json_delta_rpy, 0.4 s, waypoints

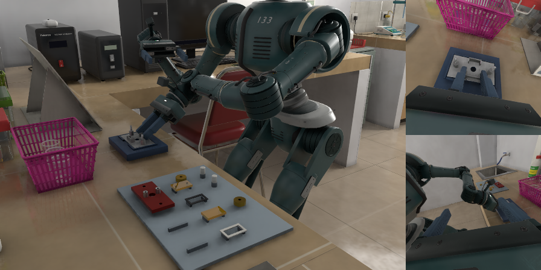R 338 -153 215, 12 97 -20, 99 -12 3, 110. L 503 5 44, 81 -1 -59, -1 -100 0, 32. Base. Camera 890 946 421, -49 -79 -36, -85 53 -1

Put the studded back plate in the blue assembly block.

{"right": {"position": {"x": 0.1, "y": 0.0, "z": 0.1}}, "left": {"position": {"x": 0.1, "y": -0.1, "z": 3.0}, "rotation": {"roll": 0.3, "pitch": 0.5, "yaw": 0.0}, "grip": 0.43}}
